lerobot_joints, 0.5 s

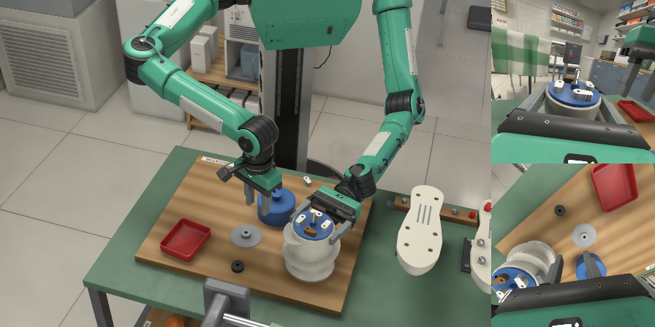R joints 85 35 -93 77 -92 83 -85, 696 -230 156, 0 1 -100, -79 -61 -1, 40. L joints 39 4 -44 66 97 -10 112, 778 -112 142, 68 -73 0, -73 -68 0, 99. Torso joints 656. Base. Camera 1753 -402 1184, -76 10 -64, 14 99 -1
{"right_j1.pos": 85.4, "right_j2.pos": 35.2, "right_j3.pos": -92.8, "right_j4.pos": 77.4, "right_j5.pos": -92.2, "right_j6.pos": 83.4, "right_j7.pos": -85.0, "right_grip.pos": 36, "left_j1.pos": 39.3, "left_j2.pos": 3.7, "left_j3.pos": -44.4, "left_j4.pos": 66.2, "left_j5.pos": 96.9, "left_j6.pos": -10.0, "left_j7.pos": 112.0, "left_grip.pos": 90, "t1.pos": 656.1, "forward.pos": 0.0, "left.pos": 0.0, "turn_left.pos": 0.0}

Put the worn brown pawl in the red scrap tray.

{"right_j1.pos": 89.7, "right_j2.pos": 17.1, "right_j3.pos": -91.1, "right_j4.pos": 51.8, "right_j5.pos": -89.2, "right_j6.pos": 88.2, "right_j7.pos": -34.7, "right_grip.pos": 36, "left_j1.pos": 39.9, "left_j2.pos": 4.1, "left_j3.pos": -45.5, "left_j4.pos": 66.1, "left_j5.pos": 96.1, "left_j6.pos": -9.7, "left_j7.pos": 113.7, "left_grip.pos": 73, "t1.pos": 655.0, "forward.pos": 0.0, "left.pos": 0.0, "turn_left.pos": 0.0}
